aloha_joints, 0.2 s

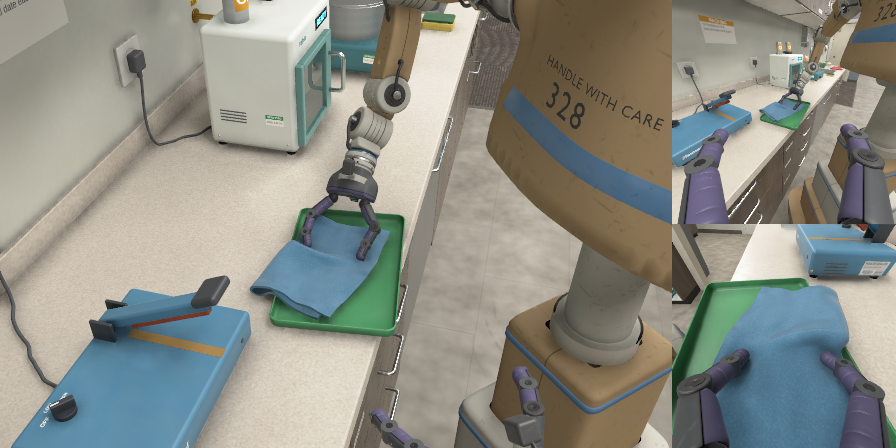R joints -39 73 -33 99 17 22 130, 233 -377 20, 62 54 -57, 66 -75 0, 82, tips 0 -49 146, 0 50 147. L joints 61 42 -72 76 -55 55 120, 377 115 241, -23 -95 -20, -97 22 7, 126, tips 0 75 146, 0 -74 147. Torso joints 674. Camera 671 411 765, -39 -69 -61, -87 49 0
[1.068, 0.733, -1.255, 1.328, -0.953, 0.957, 2.102, 1.00, 0.000, 0.075, 0.146, 0.000, -0.074, 0.147, -0.677, 1.266, -0.573, 1.722, 0.305, 0.380, 2.272, 0.65, 0.000, -0.049, 0.146, 0.000, 0.050, 0.147, 0.674]

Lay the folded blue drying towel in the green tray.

[1.068, 0.733, -1.255, 1.328, -0.954, 0.957, 2.103, 1.00, 0.000, 0.075, 0.146, 0.000, -0.074, 0.147, -0.573, 1.299, -0.610, 1.660, 0.151, 0.499, 2.201, 0.66, 0.000, -0.051, 0.147, 0.000, 0.049, 0.147, 0.674]
